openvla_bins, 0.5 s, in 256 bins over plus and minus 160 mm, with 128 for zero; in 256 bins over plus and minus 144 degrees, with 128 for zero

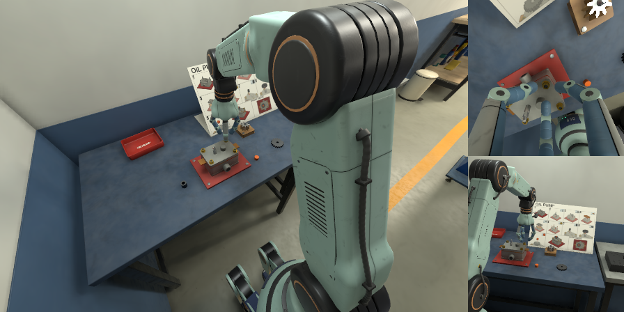R -32 -86 650, -1 66 75, 89 35 -29, 33, tips 0 -24 146, 21 13 147, -21 12 146. Camera 554, 0 -65 -76

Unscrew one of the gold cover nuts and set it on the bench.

128 135 136 128 128 128 37 128 133 127 123 125 127 133 125 128
